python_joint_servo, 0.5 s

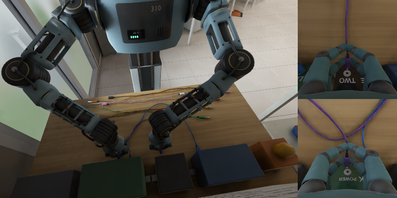R joints 68 44 -98 96 71 -70 -34, 451 -187 43, 0 0 -100, 0 100 0, 0, tips 19 -5 129, 19 5 130, -19 10 131, -19 -13 131. L joints 69 12 -98 78 71 -74 -20, 450 1 47, 0 0 -100, 0 100 0, 0, tips 19 2 131, 19 -7 132, -19 -11 131, -19 13 131. Torso joints 796. Base. Camera 642 -50 674, -59 5 -81, 13 99 -4
right.servo_j([1.193, 0.763, -1.709, 1.671, 1.235, -1.214, -0.586])
right.gripper.move(0.000)
right.move_thumb(0.019, -0.005, 0.129)
right.move_index(0.019, 0.005, 0.130)
right.move_middle(-0.019, 0.010, 0.131)
right.move_ring(-0.019, -0.013, 0.131)
left.servo_j([1.198, 0.205, -1.711, 1.358, 1.245, -1.296, -0.348])
left.gripper.move(0.000)
left.move_thumb(0.019, 0.002, 0.131)
left.move_index(0.019, -0.007, 0.132)
left.move_middle(-0.019, -0.011, 0.131)
left.move_ring(-0.019, 0.013, 0.131)
torso.move(0.796)
base.move(0.000, 0.000, 0.000)

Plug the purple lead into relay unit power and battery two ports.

right.servo_j([1.197, 0.716, -1.692, 1.573, 1.266, -1.216, -0.653])
right.move_thumb(0.019, 0.019, 0.114)
right.move_index(0.019, -0.031, 0.102)
right.move_middle(-0.019, -0.029, 0.102)
right.move_ring(-0.019, 0.026, 0.103)
left.servo_j([1.199, 0.166, -1.693, 1.252, 1.266, -1.292, -0.431])
left.move_thumb(0.019, -0.025, 0.112)
left.move_index(0.019, 0.032, 0.100)
left.move_middle(-0.019, 0.028, 0.103)
left.move_ring(-0.019, -0.026, 0.104)
